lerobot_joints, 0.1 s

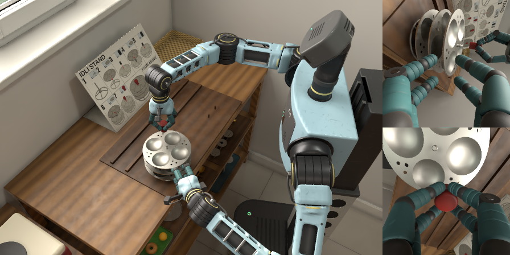R joints 90 14 -84 69 -92 96 -130, 541 -41 183, 0 -1 -100, 100 8 0, 2, tips 19 -9 129, 19 10 130, -19 13 131, -19 -13 131. L joints -10 51 -2 127 -91 46 -42, 445 146 151, 47 -78 -41, 21 -35 91, 24, tips 18 20 131, 19 -20 131, -19 -20 131, -19 20 131. Torso joints 685. Base. Camera 304 780 1127, 11 -65 -75, -99 -16 0
{"right_j1.pos": 90.0, "right_j2.pos": 13.5, "right_j3.pos": -83.9, "right_j4.pos": 68.8, "right_j5.pos": -92.4, "right_j6.pos": 95.9, "right_j7.pos": -129.6, "right_grip.pos": 2, "right_thumb_x.pos": 19.5, "right_thumb_y.pos": -8.5, "right_thumb_z.pos": 129.4, "right_index_x.pos": 18.6, "right_index_y.pos": 9.8, "right_index_z.pos": 129.8, "right_middle_x.pos": -18.6, "right_middle_y.pos": 12.8, "right_middle_z.pos": 130.8, "right_ring_x.pos": -18.6, "right_ring_y.pos": -13.1, "right_ring_z.pos": 130.9, "left_j1.pos": -10.3, "left_j2.pos": 51.0, "left_j3.pos": -2.2, "left_j4.pos": 127.0, "left_j5.pos": -91.0, "left_j6.pos": 46.0, "left_j7.pos": -41.6, "left_grip.pos": 21, "left_thumb_x.pos": 18.4, "left_thumb_y.pos": 19.8, "left_thumb_z.pos": 130.8, "left_index_x.pos": 18.6, "left_index_y.pos": -19.9, "left_index_z.pos": 130.8, "left_middle_x.pos": -18.6, "left_middle_y.pos": -20.1, "left_middle_z.pos": 130.9, "left_ring_x.pos": -18.6, "left_ring_y.pos": 19.8, "left_ring_z.pos": 130.7, "t1.pos": 684.5, "forward.pos": 0.0, "left.pos": 0.0, "turn_left.pos": 0.0}

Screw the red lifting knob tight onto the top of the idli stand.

{"right_j1.pos": 90.8, "right_j2.pos": 5.7, "right_j3.pos": -83.6, "right_j4.pos": 64.9, "right_j5.pos": -91.8, "right_j6.pos": 96.1, "right_j7.pos": -132.5, "right_grip.pos": 0, "right_thumb_x.pos": 19.0, "right_thumb_y.pos": -2.5, "right_thumb_z.pos": 126.6, "right_index_x.pos": 18.6, "right_index_y.pos": -1.2, "right_index_z.pos": 124.8, "right_middle_x.pos": -18.6, "right_middle_y.pos": -2.0, "right_middle_z.pos": 124.0, "right_ring_x.pos": -18.6, "right_ring_y.pos": 2.0, "right_ring_z.pos": 124.0, "left_j1.pos": -10.3, "left_j2.pos": 51.0, "left_j3.pos": -2.2, "left_j4.pos": 127.0, "left_j5.pos": -91.0, "left_j6.pos": 46.0, "left_j7.pos": -41.6, "left_grip.pos": 21, "left_thumb_x.pos": 18.4, "left_thumb_y.pos": 19.9, "left_thumb_z.pos": 130.4, "left_index_x.pos": 18.6, "left_index_y.pos": -20.1, "left_index_z.pos": 130.7, "left_middle_x.pos": -18.6, "left_middle_y.pos": -20.3, "left_middle_z.pos": 131.5, "left_ring_x.pos": -18.6, "left_ring_y.pos": 20.5, "left_ring_z.pos": 130.8, "t1.pos": 684.5, "forward.pos": 0.0, "left.pos": 0.0, "turn_left.pos": 0.0}
